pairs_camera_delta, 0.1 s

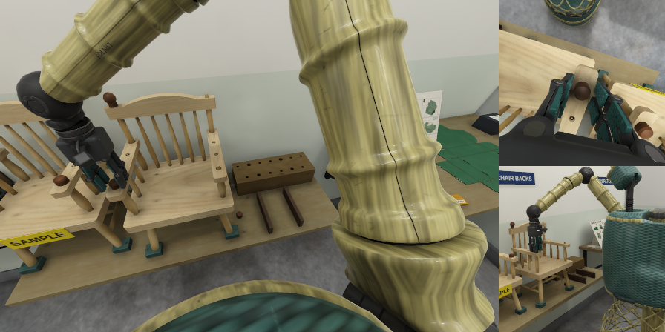R -373 37 518, 0 73 68, -97 17 -18, 39. Base. Head -24 43. Camera 778, 0 -73 -68

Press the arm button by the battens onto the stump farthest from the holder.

position x=+0 y=-11 z=-10 | base forward=+0 left=+0 turn_left=+0.0 | head pan=+0.1 tilt=+0.0
